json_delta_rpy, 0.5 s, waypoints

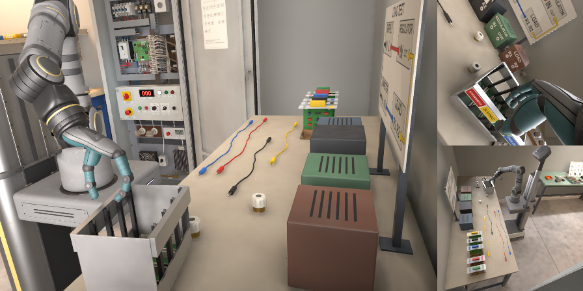R 333 -260 142, 2 -20 -98, 100 10 0, 36, tips 12 15 105, 18 63 105, 3 64 105. Base. Camera 682 -672 372, -32 90 -31, 95 32 -7

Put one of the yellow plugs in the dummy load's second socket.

{"arm": {"position": {"x": 32.3, "y": 52.3, "z": 32.6}, "rotation": {"roll": 0.1, "pitch": 0.0, "yaw": 0.0}, "grip": 0.44, "thumb": {"thumb_x": 0.0, "thumb_y": 0.2, "thumb_z": 0.1}, "index": {"index_x": -0.1, "index_y": -0.3, "index_z": 0.0}, "middle": {"middle_x": 0.0, "middle_y": 0.4, "middle_z": 0.0}}}
